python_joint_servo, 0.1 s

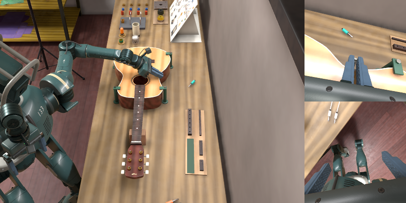R joints 155 34 -111 99 -36 101 -119, 324 -139 1152, 0 0 -100, 0 -100 0, 110. L joints 92 136 -95 110 -108 35 18, 234 708 902, 65 49 -59, 59 -81 -2, 7. Torso joints 271. Base. Camera 1122 -474 2132, -45 56 -69, 79 61 -2
right.servo_j([2.699, 0.595, -1.933, 1.731, -0.632, 1.768, -2.083])
right.gripper.move(0.110)
left.servo_j([1.614, 2.382, -1.650, 1.924, -1.882, 0.617, 0.310])
left.gripper.move(0.007)
torso.move(0.271)
base.move(0.000, 0.000, 0.000)

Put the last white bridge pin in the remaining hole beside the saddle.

right.servo_j([2.700, 0.596, -1.933, 1.732, -0.632, 1.768, -2.083])
left.servo_j([1.608, 2.405, -1.643, 1.945, -1.875, 0.619, 0.306])
